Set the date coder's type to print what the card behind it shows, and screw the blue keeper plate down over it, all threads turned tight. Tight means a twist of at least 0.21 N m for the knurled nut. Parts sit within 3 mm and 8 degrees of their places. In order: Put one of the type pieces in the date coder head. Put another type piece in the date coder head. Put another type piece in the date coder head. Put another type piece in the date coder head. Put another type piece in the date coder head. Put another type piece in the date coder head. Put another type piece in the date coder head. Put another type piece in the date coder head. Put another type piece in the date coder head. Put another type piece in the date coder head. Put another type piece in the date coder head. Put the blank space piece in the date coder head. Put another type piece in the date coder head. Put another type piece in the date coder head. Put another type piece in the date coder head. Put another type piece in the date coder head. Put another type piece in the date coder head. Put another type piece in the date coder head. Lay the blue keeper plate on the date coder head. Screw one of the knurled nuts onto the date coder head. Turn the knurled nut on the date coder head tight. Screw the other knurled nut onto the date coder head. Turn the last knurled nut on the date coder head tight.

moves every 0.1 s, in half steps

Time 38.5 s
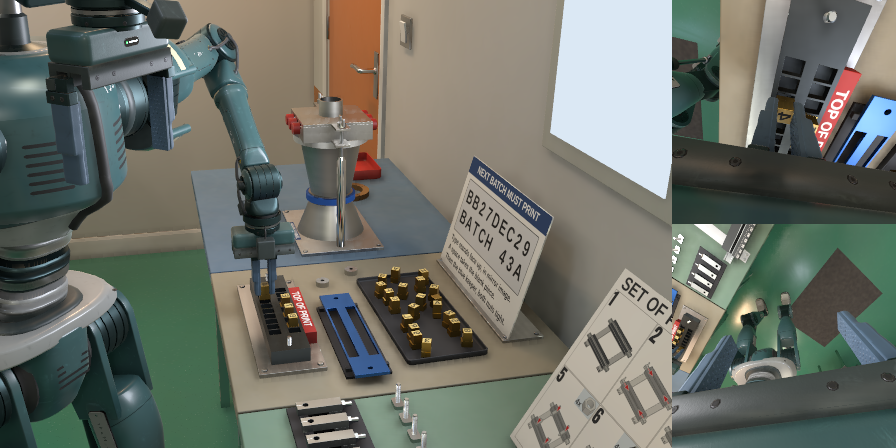C522 R449558431500600500454500411110e381516404 L466672589500600500597500523015e439568639

L500504500
L500508500500502500500
L502510499
L501512497
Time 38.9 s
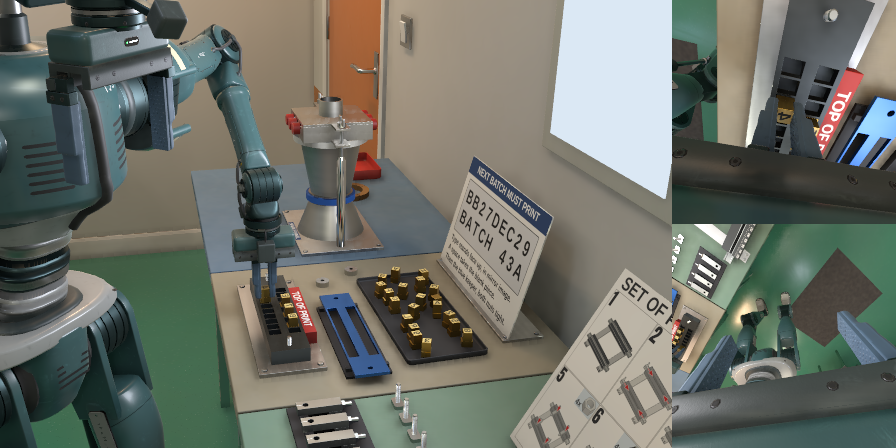C522 R449558431500600500454500411110e381516404 L467674589500600500598500522015e440568638

L499512498
L500510500
L501508502500500500510
L501504502500500500508
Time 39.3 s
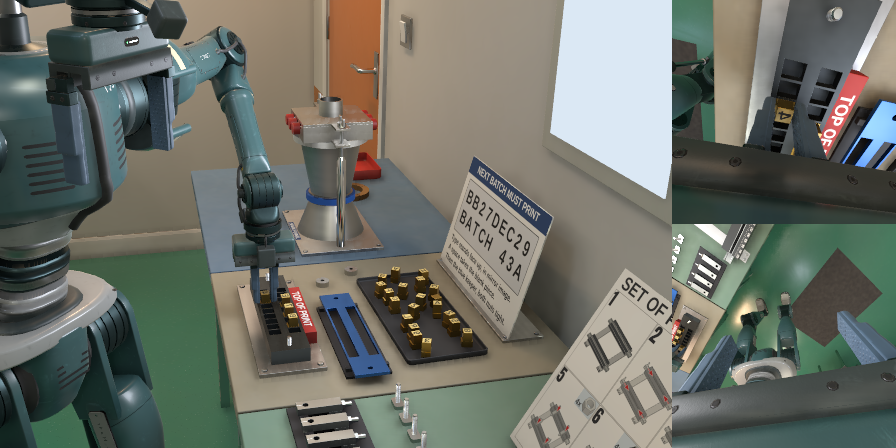C522 R449558431500600500454500411110e381516404 L467676589500600500598500522024e443569638

hold
hold
hold
hold
L500492500
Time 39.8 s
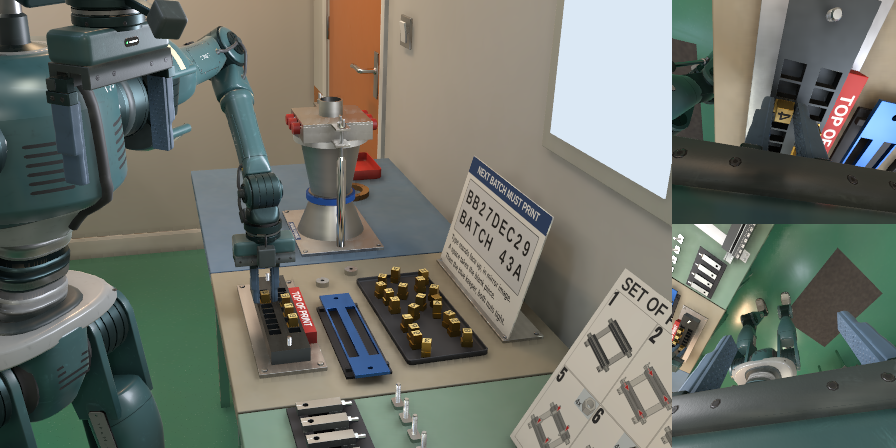C522 R449558431500600500454500411110e381516404 L467676589500600500598500522023e443569638

L500484500
L499478498
L500474500
L508480502500502500500
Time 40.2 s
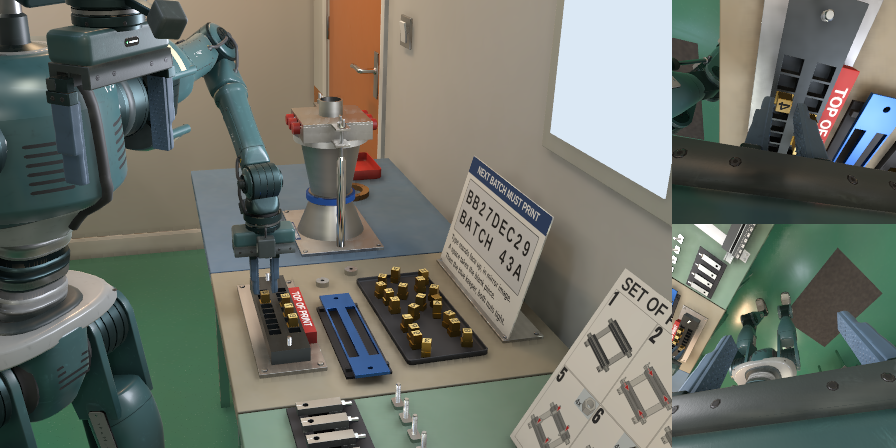C522 R449558431500600500454500411110e381516404 L467671589500600500598500522023e439568639

L521490504500504500500
L547498510500508500500
L575500517500514500500
L603500521500520500500
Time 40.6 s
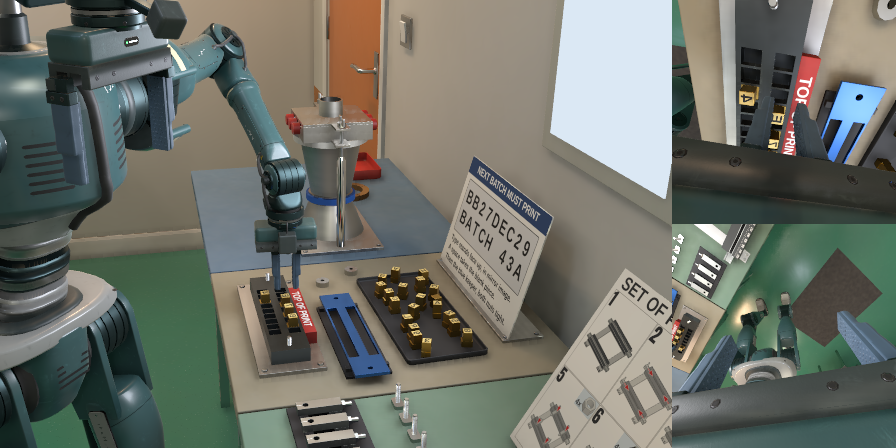C522 R449558431500600500454500411110e381516404 L480670592500600500599500514023e442568638

L621500525500524500500
L628504525500526500500
L632506528500526500500
L632508528500526500500
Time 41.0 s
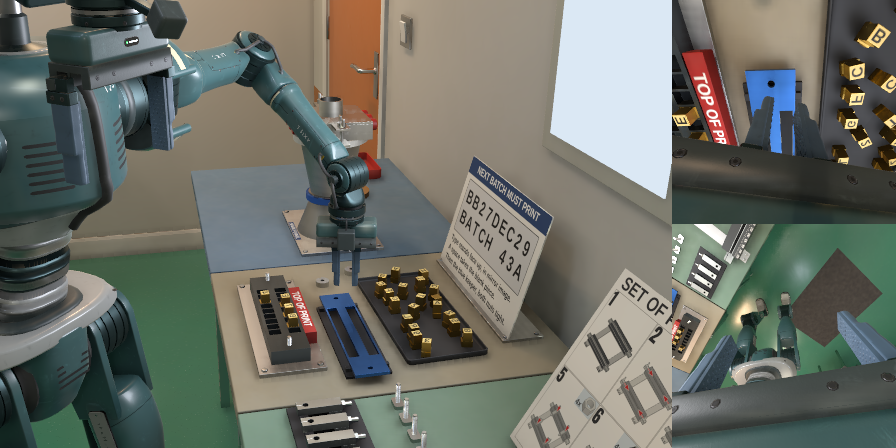C522 R449558431500600500454500411110e381516404 L508671597499600500600501494023e458570633

L632512528500526500500
L633514529501526497500e591512445
L628514530501526497500e589512434
L615512526501522497500
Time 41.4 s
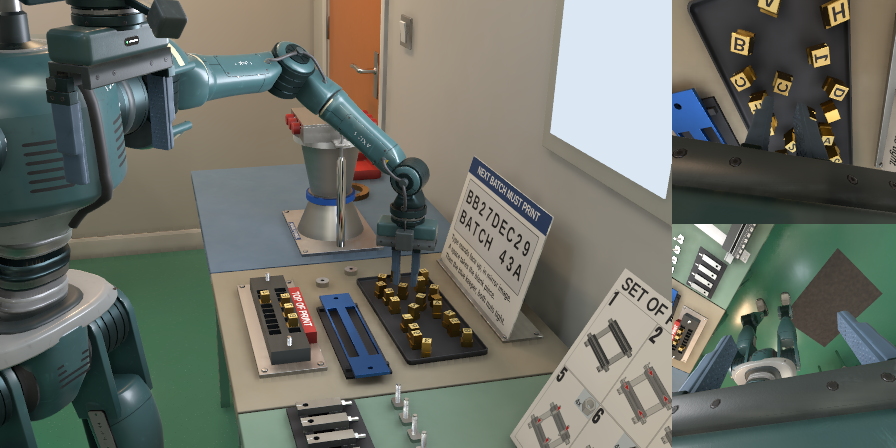C522 R449558431500600500454500411110e381515404 L537674603500600499597500475023e477573621

L591512521502518499500
L558510517502512499500
L529506511502506499500
L511504507
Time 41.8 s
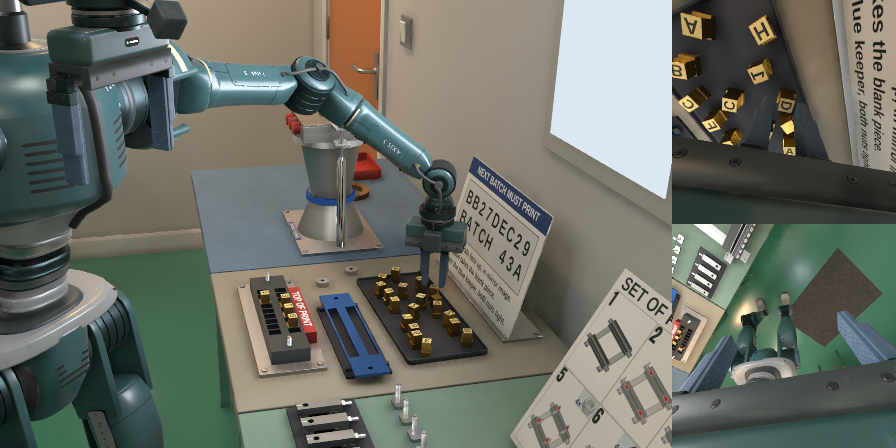C522 R449558431500600500454500411110e381515403 L548676606500600500595500468023e486578611

L504500502500502500500
L501500502
hold
hold
L500506500
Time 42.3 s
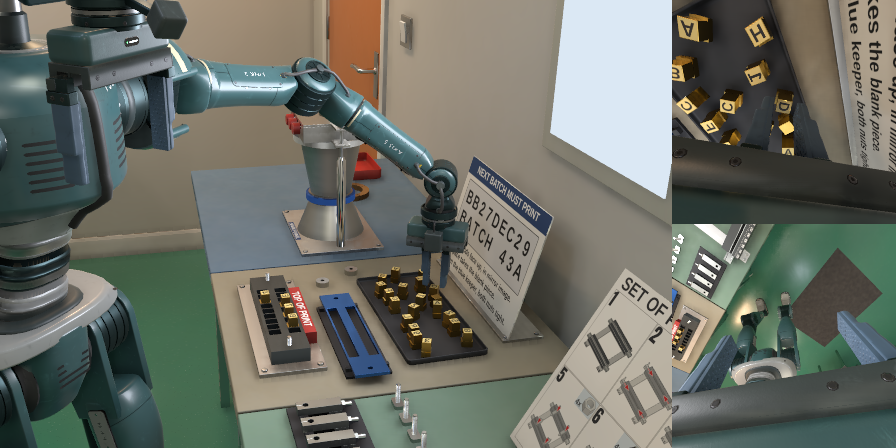C522 R449558431500600500454500411110e381515404 L549676606500600500594500467023e487579610

L499512498
L499520498
L500522500
L500518500
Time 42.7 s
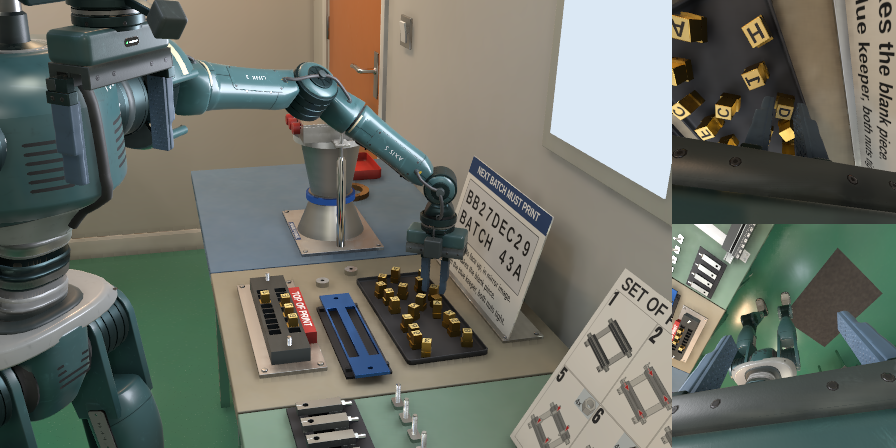C522 R449558431500600500454500411110e381515404 L548680605500600500594500467023e487581608

L500510500
L501504502
L500502500500502500477
hold
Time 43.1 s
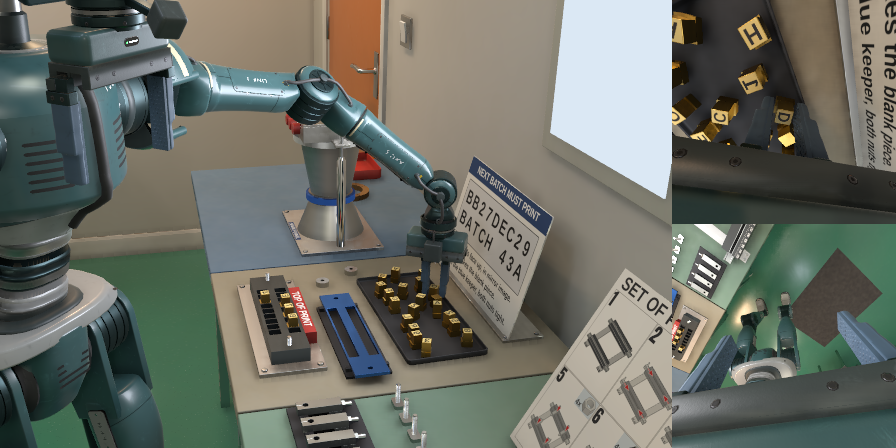C522 R449558431500600500454500411110e381515404 L549681606500600500594500467023e488582608

hold
hold
L500496500
L500484500
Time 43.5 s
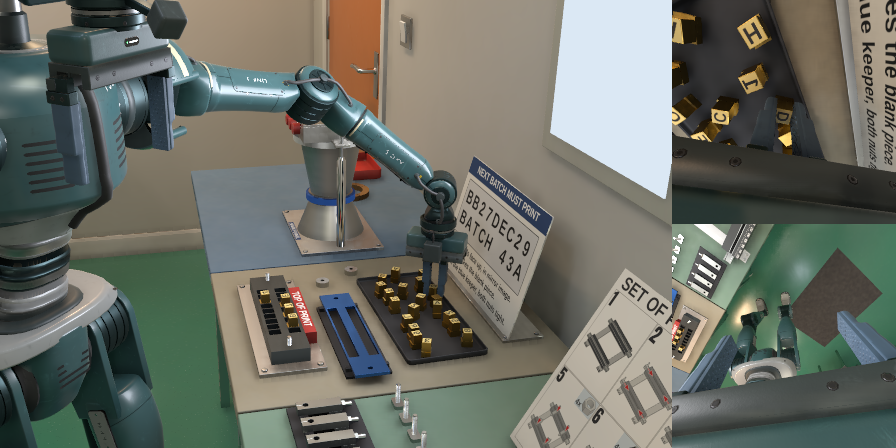C522 R449558431500600500454500411110e381515404 L549681606500600500594500466015e488581608

L500468500
L501446502
L497432499
L488446495500510500500
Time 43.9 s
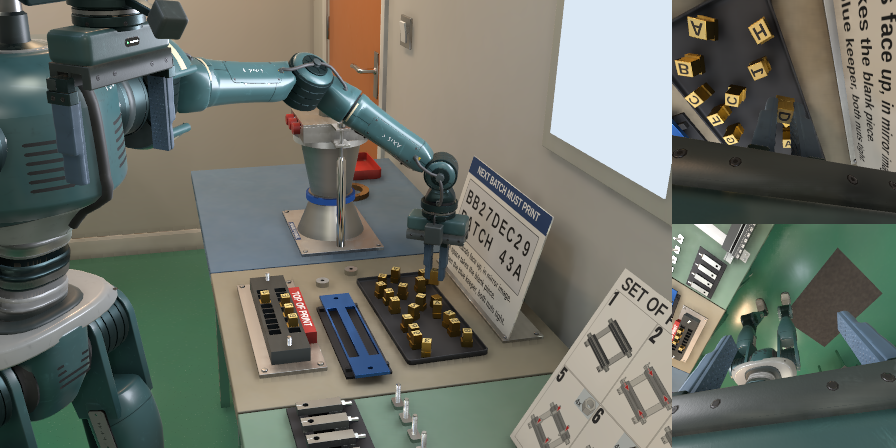C522 R449558431500600500454500411110e381515404 L549672605500600500594500466015e485576613

L474470492500526500500
L452488484500550500500
L430498476500574500500
L410500469500592500500
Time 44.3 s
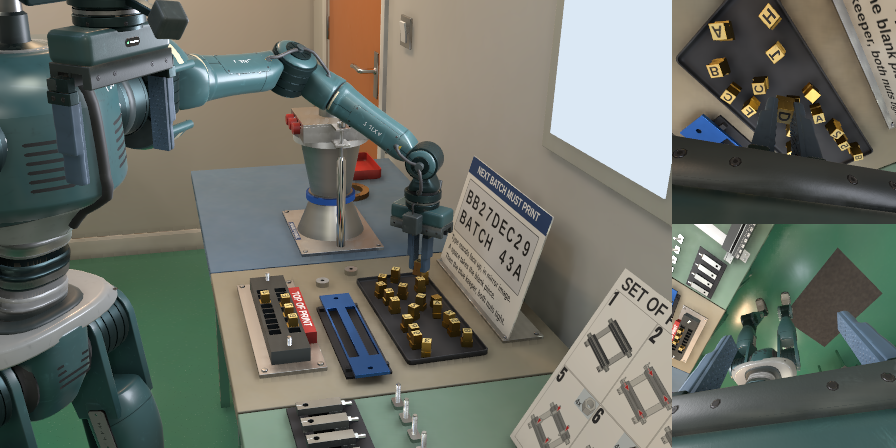C522 R449558431500600500454500411110e381515404 L541666603500600500581500441015e476572621

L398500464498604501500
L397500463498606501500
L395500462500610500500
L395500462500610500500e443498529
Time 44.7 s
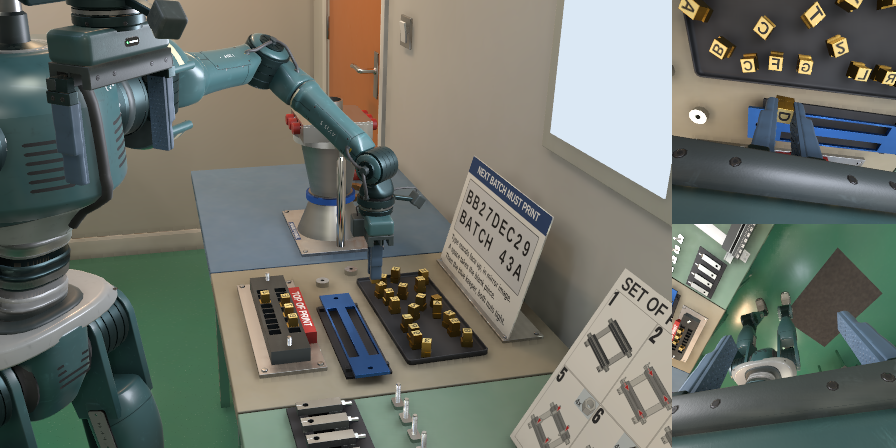C522 R449558431500600500454500411110e381515404 L519666595501600500515500401015e463571631

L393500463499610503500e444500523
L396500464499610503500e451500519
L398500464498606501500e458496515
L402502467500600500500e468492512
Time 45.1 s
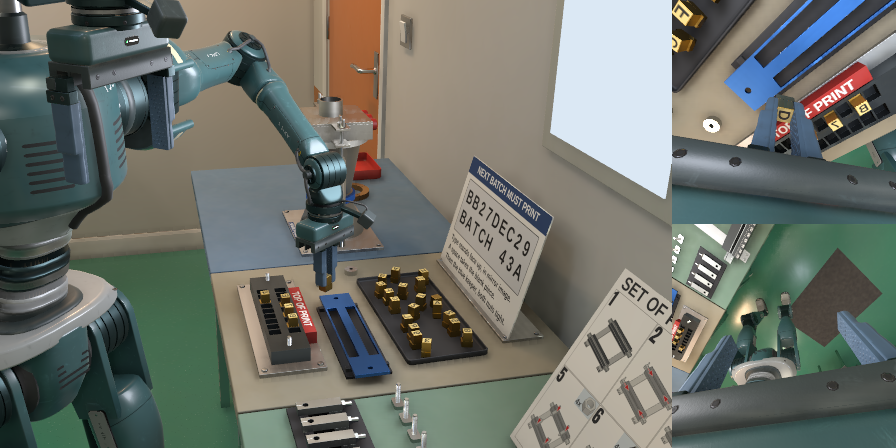C522 R449558431500600500454500411110e381516404 L493666586501600500429500430015e452570635

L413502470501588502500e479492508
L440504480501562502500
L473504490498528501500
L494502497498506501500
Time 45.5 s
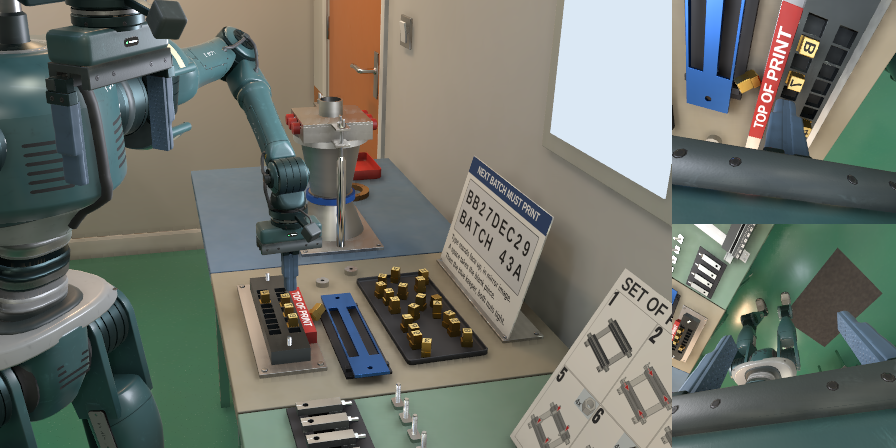C522 R449558431500600500454500411110e381516404 L479667582501600500405501470000e449569636

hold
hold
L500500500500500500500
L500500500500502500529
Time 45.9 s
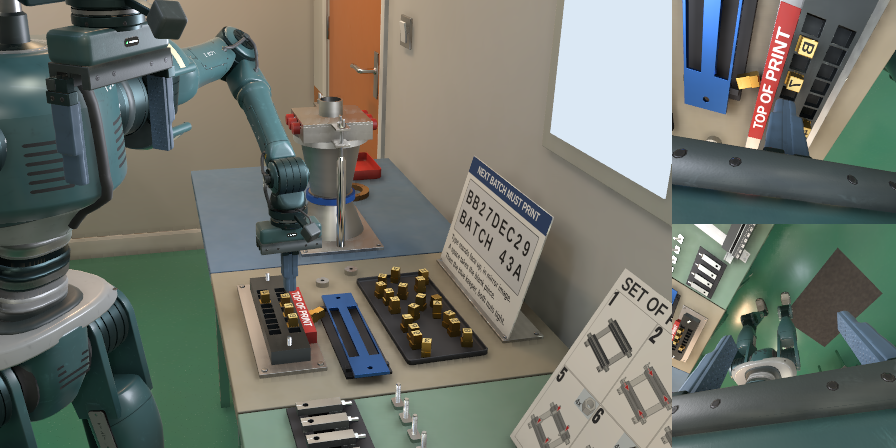C522 R449558431500600500454500411110e381516404 L479667582500600500404500470000e449569636

L503500501497510502500
L510502501490520503500
L515504503483536507500
L521504504478550510500
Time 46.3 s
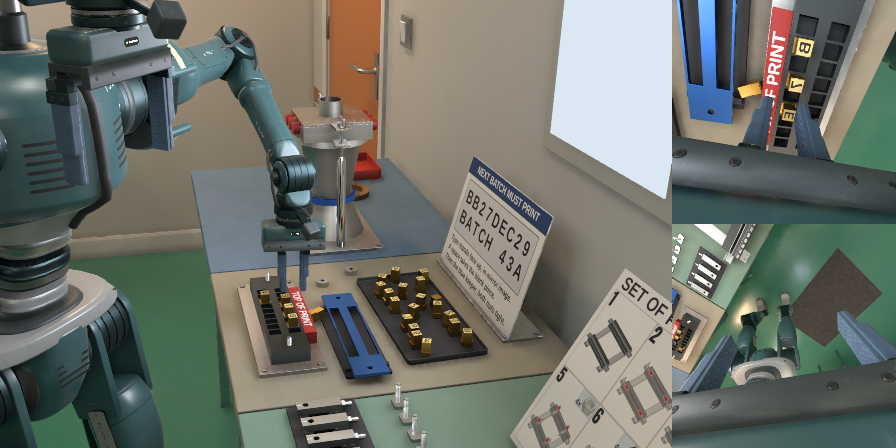C522 R449558431500600500454500411110e381516404 L481667582497600493401496487029e448568637

L525504507475560512500
L527502507472568512500
L527502507469572511500
L526504508469572514500
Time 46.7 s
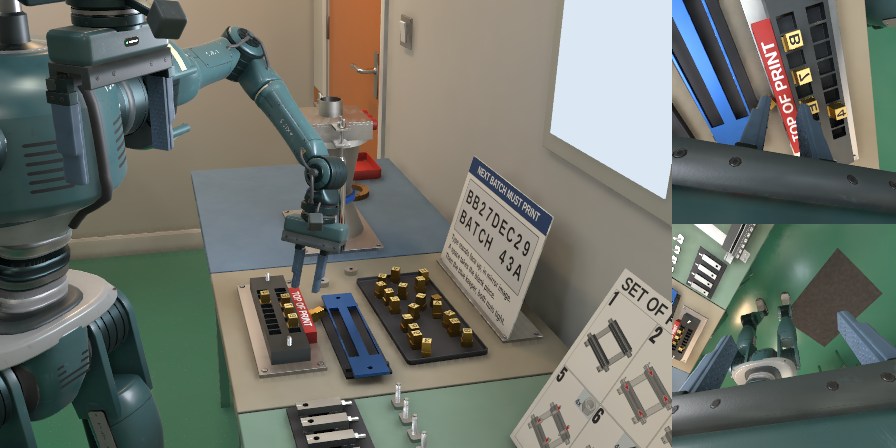C522 R449558431500600500454500411110e381516404 L487668584480596478408489537029e453569635

L526502508469574514500
L526502508469572514500
L521506509472564512500
L517510509477554509500
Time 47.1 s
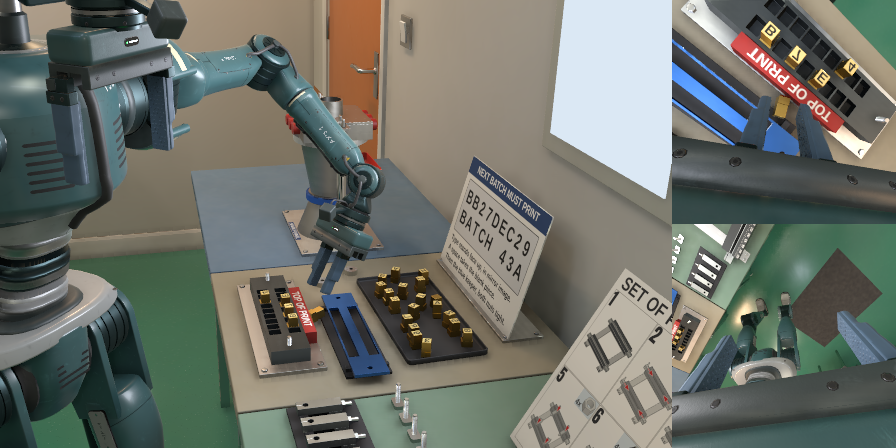C522 R449558431500600500454500411110e381516404 L492669586457587474440495580029e466572629

L510512506485538506500
L504514502490524503500
L498520501
L495526499
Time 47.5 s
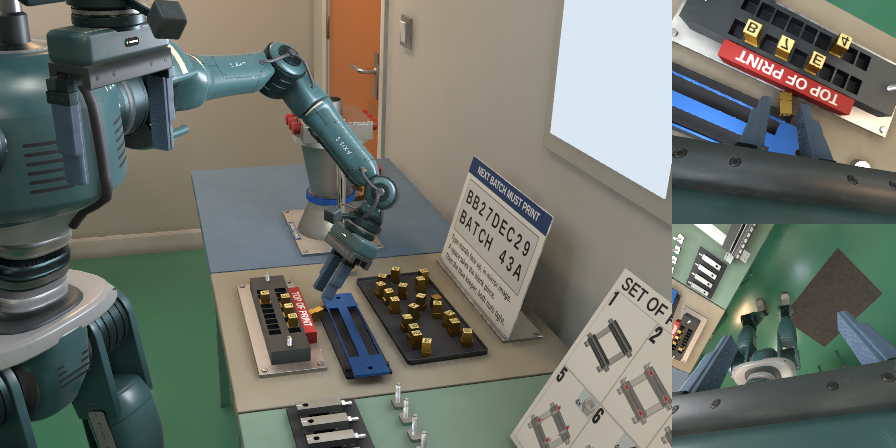C522 R449558431500600500454500411110e381516404 L493671586450583476457500590029e472574624

L494526497500500500500
L495522499
L497512499
hold
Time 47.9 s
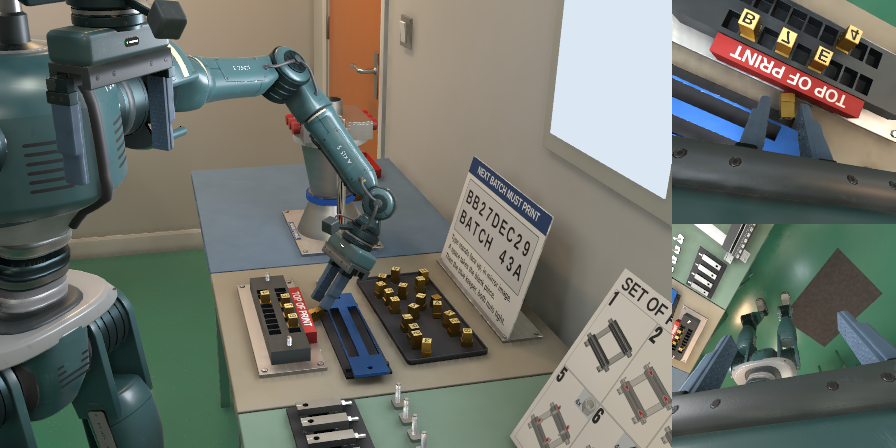C522 R449558431500600500454500411110e381516404 L492677586449583476457500590029e474576623

L500500500
hold
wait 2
L502500499
hold
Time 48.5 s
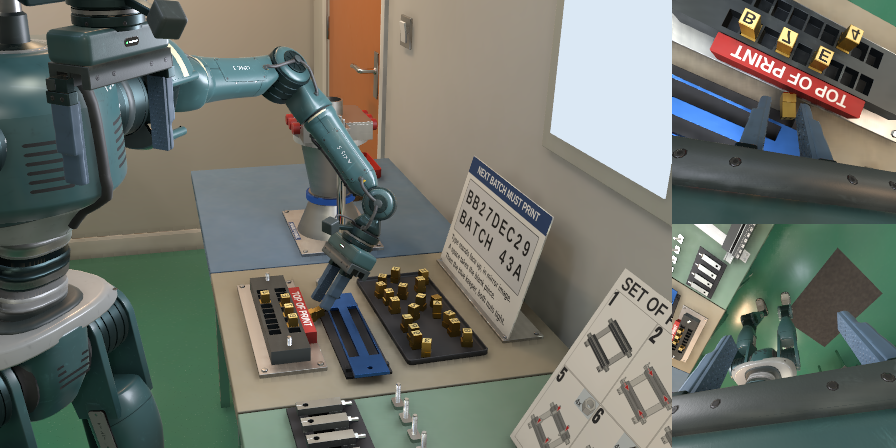C522 R449558431500600500454500411110e381516404 L493677586450583476457500590029e474576623

hold
hold
L498500501
L497504502
L493506504
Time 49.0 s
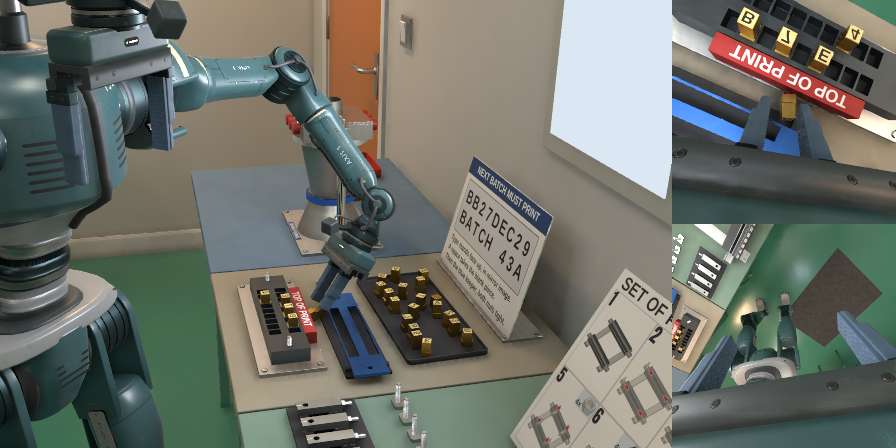C522 R449558431500600500454500411110e381516404 L492677586449583476457500590029e474576623

L492508507
L494508506
L497508502
L497510499
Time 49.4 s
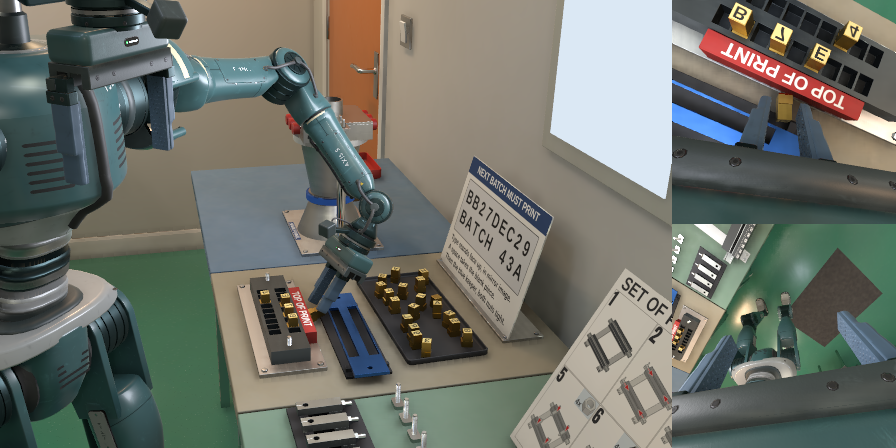C522 R449558431500600500454500411110e381516404 L491679587450583476457500590029e474576623

L496512498
L496510498
L497510499
L499510498
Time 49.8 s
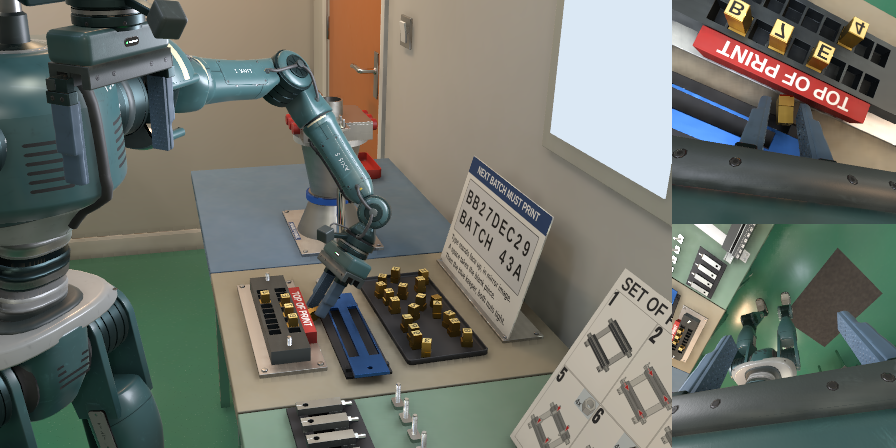C522 R449558431500600500454500411110e381516404 L490681587450583476457500590029e475577622

L499508498
hold
hold
L500500500500500500471
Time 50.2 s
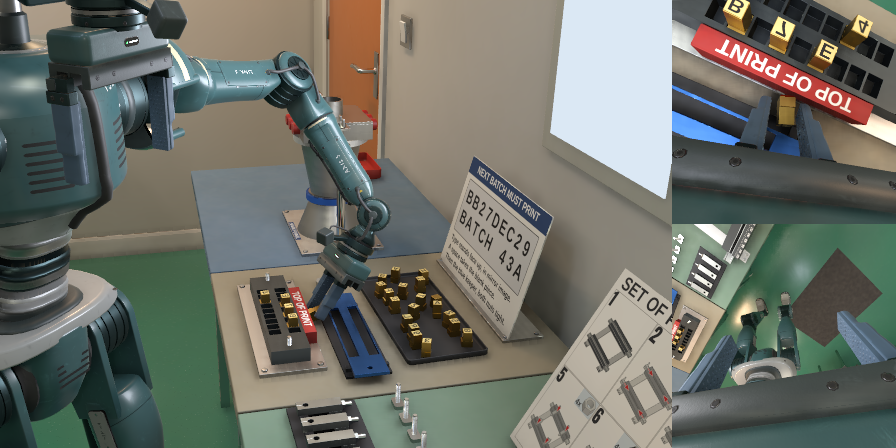C522 R449558431500600500454500411110e381516404 L490682587449583476457500590029e476578621

hold
hold
hold
hold
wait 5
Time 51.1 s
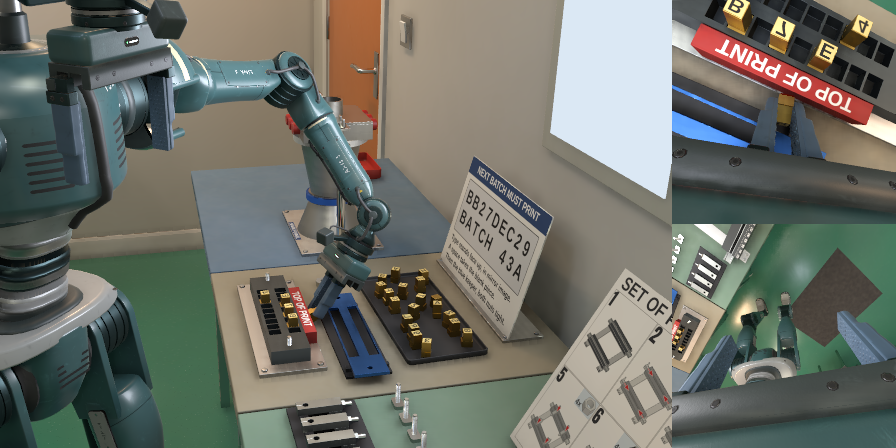C522 R449558431500600500454500411110e381516404 L490682587449583476457500590015e476578621

Le493508504
hold
L499500503e488512507
Le486514508
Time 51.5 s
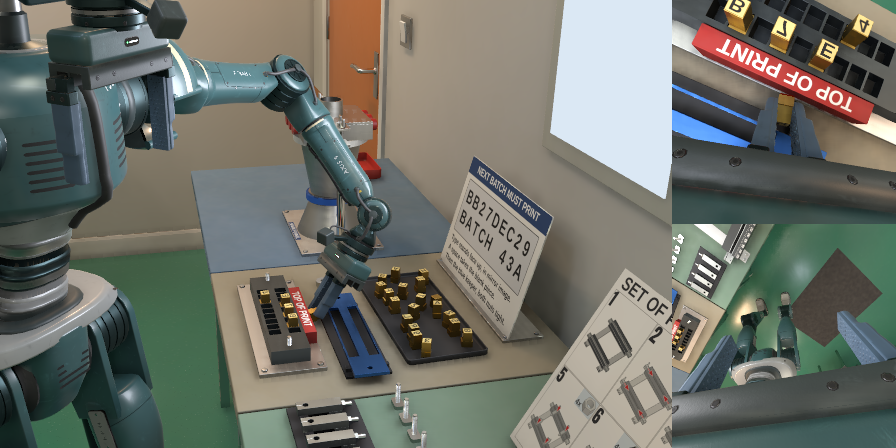C522 R449558431500600500454500411110e381515404 L490682586449583476457500590015e474580622

hold
Le490510506
hold
Le490510506
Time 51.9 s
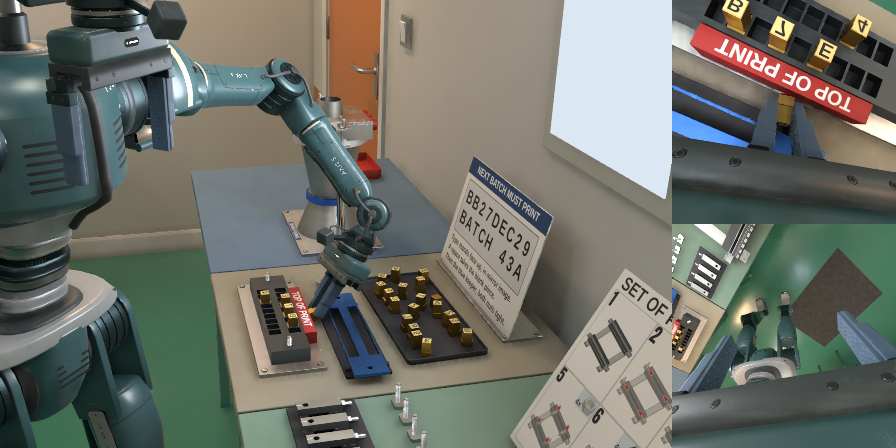C522 R449558431500600500454500411110e381516404 L490682587449583476457500590015e472582624

Le487514505
hold
Le490512503
L502500499e487518505
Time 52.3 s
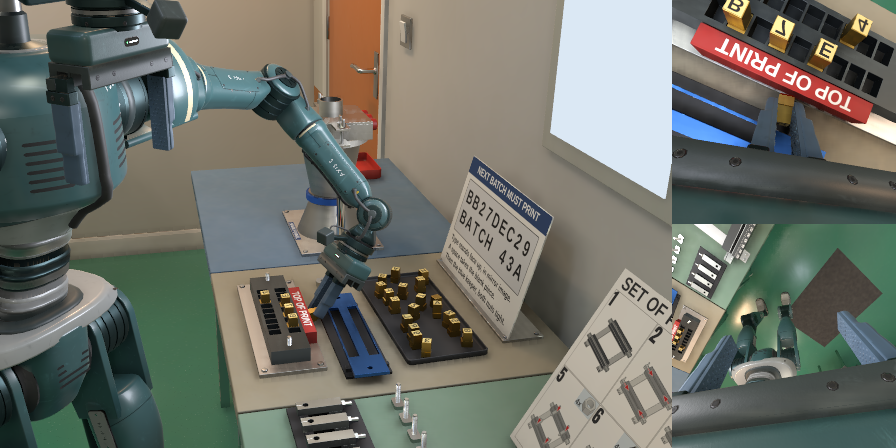C522 R449558431500600500454500411110e381515404 L490682587449583476457500590015e469584625

Le487516505
L502500499e486518504
L502500499500502500500e488516503
Le488516503
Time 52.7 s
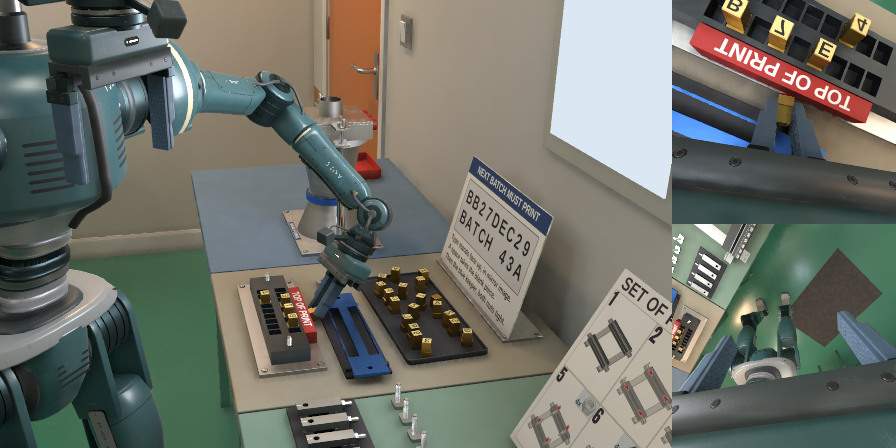C522 R449558431500600500454500411110e381515404 L490682587449583476457500590015e467588626

Le483520503
Le483520503
Le480526502
Le478530501
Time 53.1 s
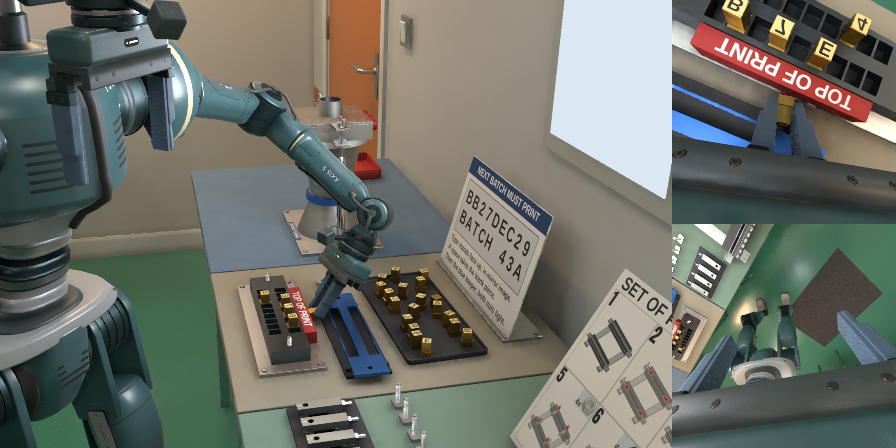C522 R449558431500600500454500411110e381516404 L490682587449583476457500590015e463593626

Le474534499
Le473538497
Le471542494
Le471546489
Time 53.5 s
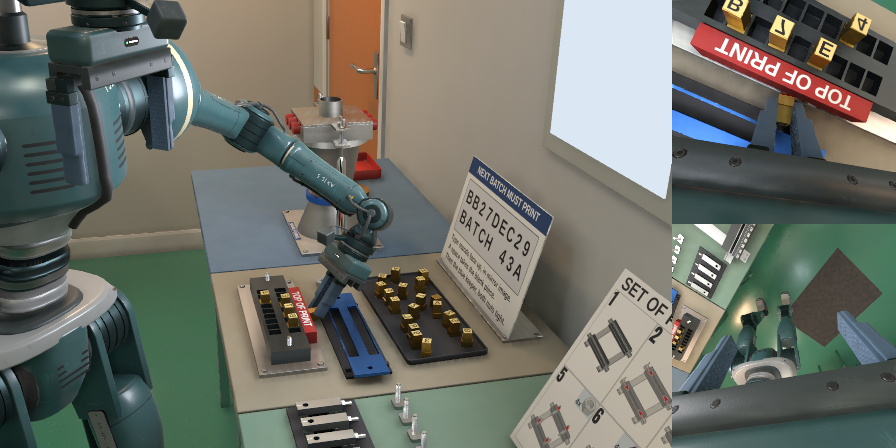C522 R449558431500600500454500411110e381516404 L490682587449583476457500590015e457601626

Le470548485
L500498500e475542485
L503492501e486522492
L504484500
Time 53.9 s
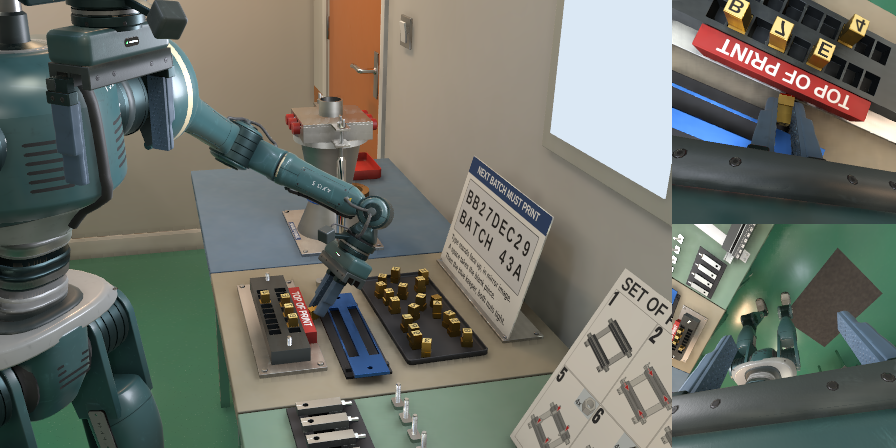C522 R449558431500600500454500411110e381515404 L490681587449583476457500590015e452609623

L506474503
L508464507501500497500
L509460511503502489500
L508466518508504477500
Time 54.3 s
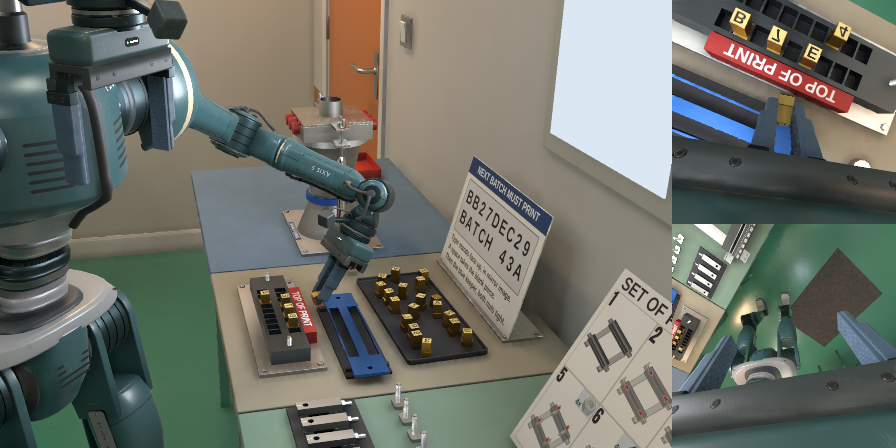C522 R449558431500600500454500411110e381516404 L492674589454586478458501591015e451604626

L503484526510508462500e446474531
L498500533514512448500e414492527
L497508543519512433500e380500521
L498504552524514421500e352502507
